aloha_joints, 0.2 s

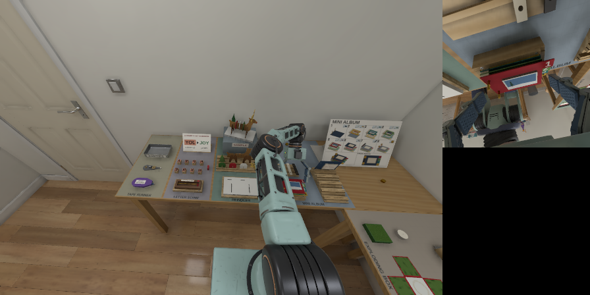R joints -3 93 -71 51 51 103 135, 460 -229 81, -66 1 -75, -2 -100 -1, 130. Torso joints 441. Base. Camera 2 139 780, 71 3 -71, 5 -100 0
[-0.060, 1.619, -1.232, 0.895, 0.885, 1.799, 2.356, 0.94, 0.441, 0.000, 0.000, 0.000]

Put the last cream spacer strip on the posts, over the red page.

[-0.093, 1.548, -1.237, 0.992, 0.901, 1.737, 2.310, 0.94, 0.441, 0.000, 0.000, 0.000]
